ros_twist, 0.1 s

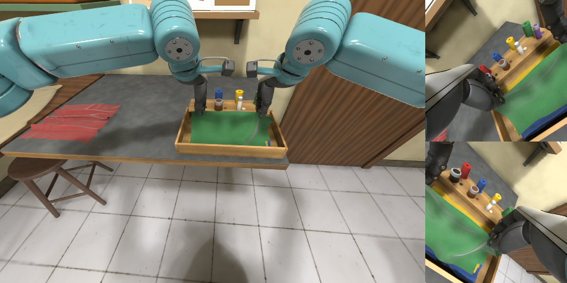R 624 -110 105, -7 0 -100, 100 1 -7, 0, tips 16 40 124, 22 54 125, 4 53 124. L 622 67 106, -7 0 -100, -100 -1 7, 0, tips 16 -40 124, 21 -54 125, 4 -53 124. Base. Head 4 46. Camera 260 6 351, 69 5 -72, 7 -100 0

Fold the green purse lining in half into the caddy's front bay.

right_twist: {linear: {x: 0.048, y: 0.003, z: -0.029}, angular: {x: 0.00, y: 0.00, z: 0.00}}
right_gripper: {position: 0.000}
right_thumb: {thumb_x: 0.000, thumb_y: 0.000, thumb_z: 0.000}
right_index: {index_x: 0.000, index_y: 0.000, index_z: 0.000}
right_middle: {middle_x: 0.000, middle_y: 0.000, middle_z: 0.000}
left_twist: {linear: {x: 0.047, y: 0.001, z: -0.024}, angular: {x: 0.00, y: 0.00, z: 0.00}}
left_gripper: {position: 0.000}
left_thumb: {thumb_x: 0.000, thumb_y: 0.000, thumb_z: 0.000}
left_index: {index_x: 0.000, index_y: 0.000, index_z: 0.000}
left_middle: {middle_x: 0.000, middle_y: 0.000, middle_z: 0.000}
cmd_vel: {linear: {x: 0.000, y: 0.000}, angular: {z: 0.00}}
head: {pan: 0.00, tilt: 0.00}
